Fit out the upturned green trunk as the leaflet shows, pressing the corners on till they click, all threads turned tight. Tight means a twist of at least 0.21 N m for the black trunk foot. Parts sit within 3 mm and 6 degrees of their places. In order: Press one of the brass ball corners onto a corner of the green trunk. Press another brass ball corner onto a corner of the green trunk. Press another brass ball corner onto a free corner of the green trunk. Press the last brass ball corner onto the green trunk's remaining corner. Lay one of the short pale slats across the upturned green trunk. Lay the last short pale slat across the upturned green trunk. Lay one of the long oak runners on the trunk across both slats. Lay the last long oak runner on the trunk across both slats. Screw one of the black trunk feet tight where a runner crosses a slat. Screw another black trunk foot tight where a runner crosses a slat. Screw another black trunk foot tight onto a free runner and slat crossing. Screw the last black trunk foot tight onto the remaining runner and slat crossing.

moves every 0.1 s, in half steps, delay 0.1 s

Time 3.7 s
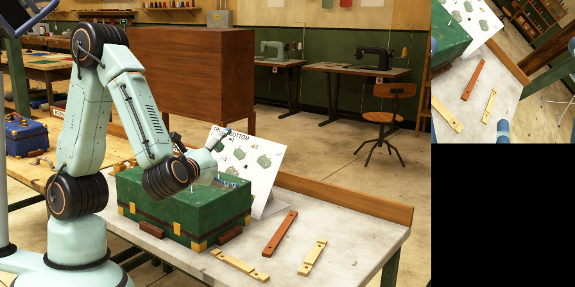C518 R498593507540517590591478464142t500418647i571541647m429541647e433520496

hold
R500506500
R500518500e501518502
R499534498e499536504
R499546498e502546501
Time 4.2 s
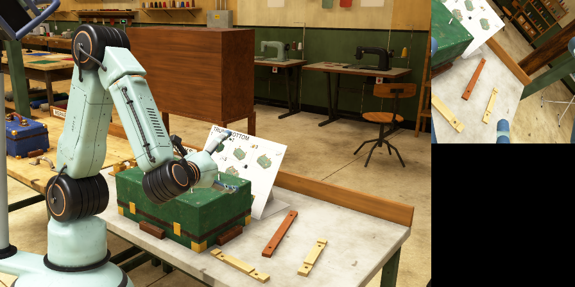C518 R498597507540517590591478464142t500418647i571541647m429541647e434524496

R500552500e508544498
R501548502e506542498
R500542500e502540501
R500540500e503540503
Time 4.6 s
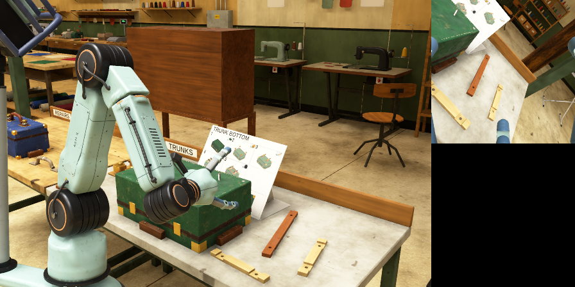C518 R498608507540517590591478464142t500418647i571541647m429541647e435534496

R500536500e500540506
R500524500e494534510
hold
hold
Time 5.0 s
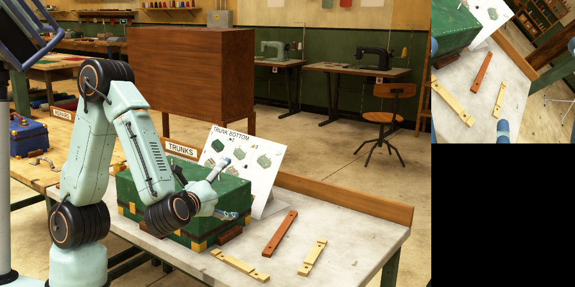C518 R497613507540517590591478464142t500418647i571541647m429541647e435540497

hold
hold
hold
R514500519492498500500
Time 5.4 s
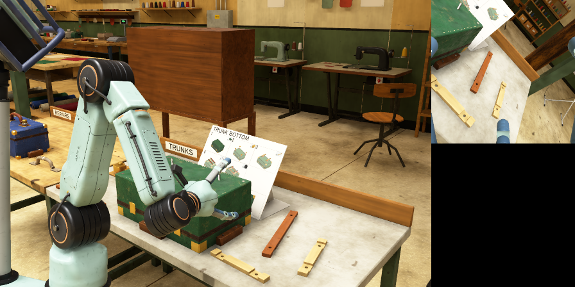C518 R498613507540517590591478464142t500418647i571541647m429541647e434541497

R528500540483496498500
R537498558475494499500
R541498566468494498500
R539496572465496495500
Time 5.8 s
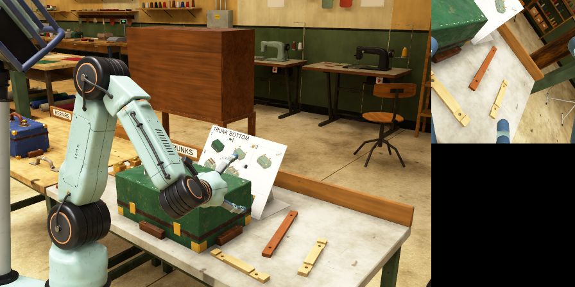C518 R505613519536533587592472472142t500418647i571541647m429541647e429540506

R536496579465496493500
R532498585464496491500
R531498589464496489500
R526498594465498487500
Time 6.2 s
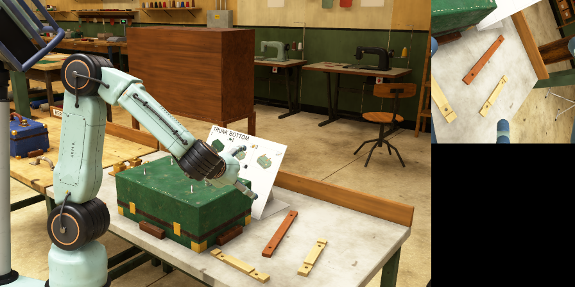C518 R512613537536553577590460485142t500418647i571541647m429541647e418539513

R523498597465498487500
R517498601465496485500
R512498603466496482500
R505498602470496481500
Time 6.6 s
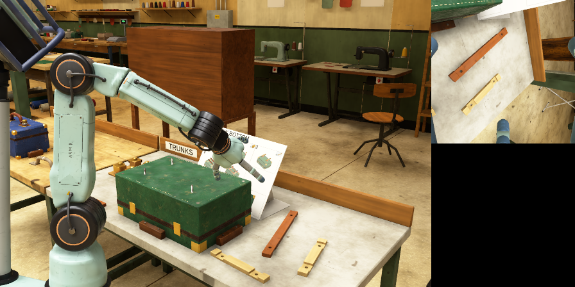C518 R516613559541566562585448499142t500418647i571541647m429541647e411539513

R501498601472496481500
R497500601471496479500
R493500595476496480500
R493498581483496484500
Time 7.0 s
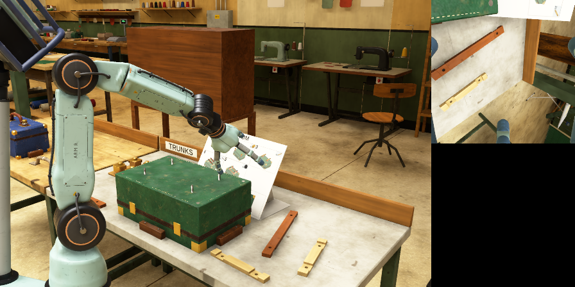C518 R516613580550571549576437514142t500418647i571541647m429541647e413539512

R494498562490496488500
R494498533
R496500509499500498500
hold
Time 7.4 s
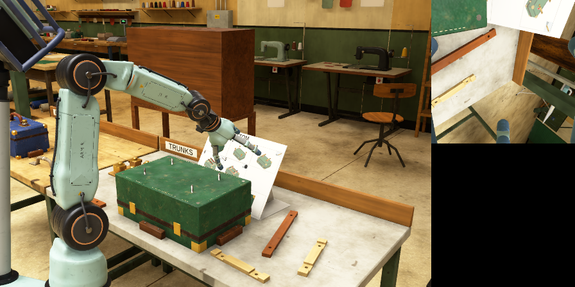C518 R515613588553571547573434518142t500418647i571541647m429541647e415539513

hold
hold
R500500500 B501502498
B504506496
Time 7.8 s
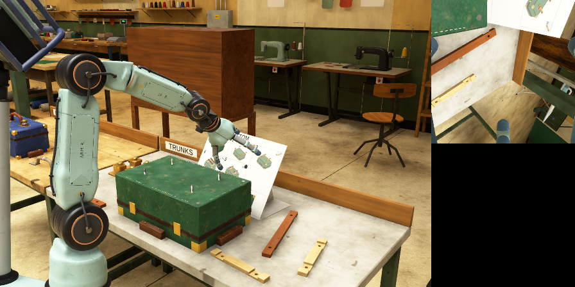C518 R515613588553571547573434517142t500418647i571541647m429541647e415539513

B507510493
B510514490
B513518487
B515521484
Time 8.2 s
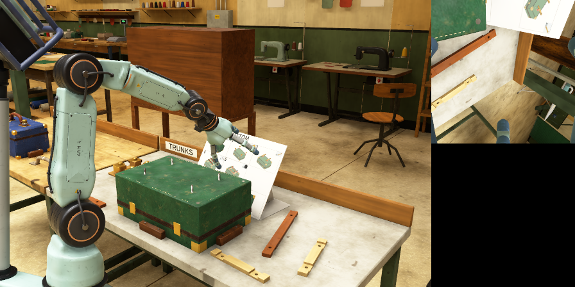C518 R514613590555571545573434516142t500418647i571541647m429541647e412539517

B517524482
B519527480
B521530478
B523532476
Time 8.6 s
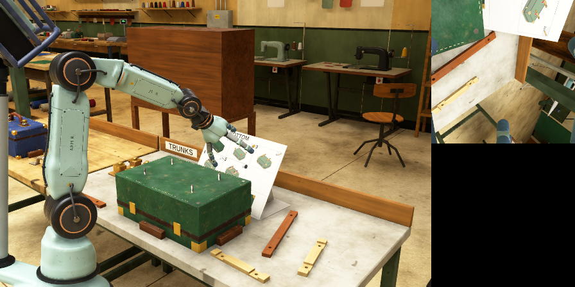C518 R510613596557571542574434511142t500418647i571541647m429541647e403539531

B524533475
B525535474
B526536473
B527537472
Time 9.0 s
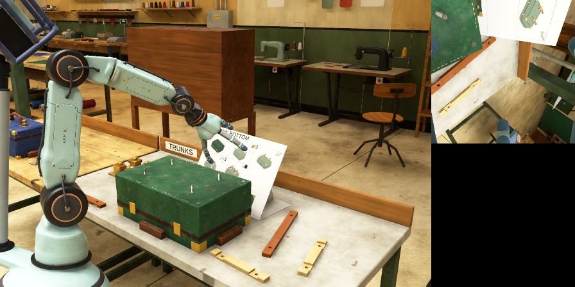C518 R506613604561571537575434505142t500418647i571541647m429541647e395539547

B527537472
B526536473
B525535474
B525534474
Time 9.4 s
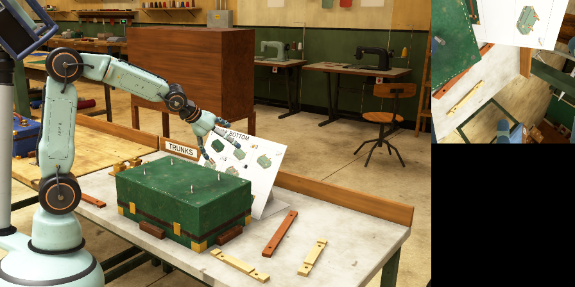C518 R503613612563571531575434498142t500418647i571541647m429541647e387539565

B524533476
B522531477
B520528479
R501500498 B518525481
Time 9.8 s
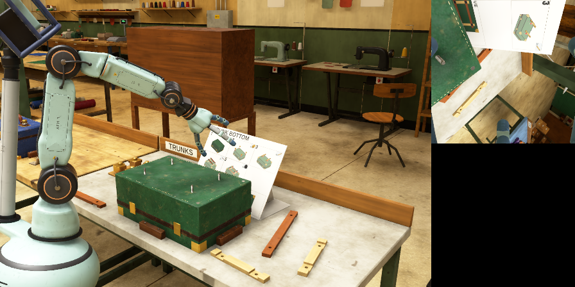C518 R501613619565571527574434494142t500418647i571541647m429541647e383539577

B516523483
B514520485
B511516488
B508512491
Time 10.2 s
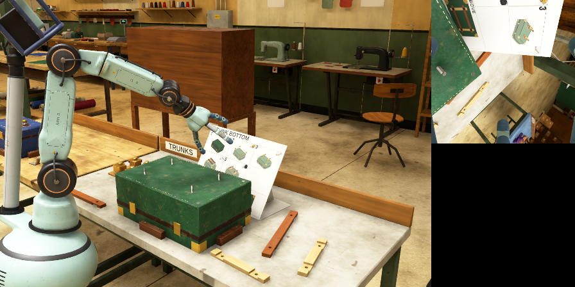C518 R499613624567571524574434490142t500418647i571541647m429541647e379539591

B505508494
B503504497
hold
hold
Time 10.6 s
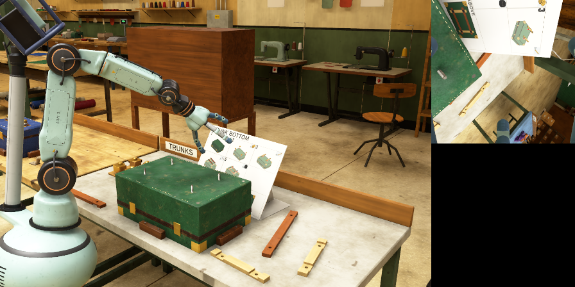C518 R499613625567571523574434489142t500418647i571541647m429541647e378539593

hold
hold
hold
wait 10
R477502521501502504500t500507500i494497500m506497500
